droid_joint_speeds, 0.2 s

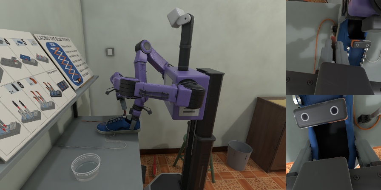R joints 137 -8 39 130 -92 -33 138, 349 -44 43, 29 1 -96, 0 -100 0, 73. L joints 96 -4 82 75 -35 -110 -72, 405 -110 144, -22 6 -97, 9 100 4, 9. Torso joints 738. Base. Camera 321 885 567, -4 -95 -31, -100 4 2

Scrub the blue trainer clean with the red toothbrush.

[0.00, 0.00, 0.00, 0.00, -0.01, 0.00, 0.00, 0.33, 0.03, 0.09, -0.05, 0.09, -0.04, 0.08, 0.10, 1.00, 0.000, 0.000, 0.000, 0.00]
